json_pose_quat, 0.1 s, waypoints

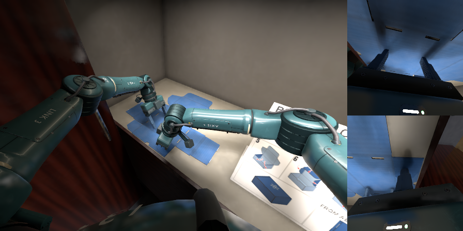R 445 125 22, 15 26 -95, -97 23 -9, 0. L 581 181 18, -20 -38 -90, 88 -47 0, 85. Base. Head 12 42. Camera 107 15 506, 73 15 -67, 20 -98 0
{"right": {"position": [0.445, 0.125, 0.022], "rotation": [0.141, -0.619, 0.771, 0.057], "gripper": 0.000}, "left": {"position": [0.581, 0.181, 0.018], "rotation": [0.115, 0.835, 0.504, -0.190], "gripper": 0.085}, "base": [0.000, 0.000, 0.000], "head": [0.201, 0.739]}

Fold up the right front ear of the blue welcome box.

{"right": {"position": [0.448, 0.126, 0.019], "rotation": [0.139, -0.618, 0.771, 0.058]}, "left": {"position": [0.580, 0.180, -0.002], "rotation": [0.117, 0.836, 0.502, -0.185]}}
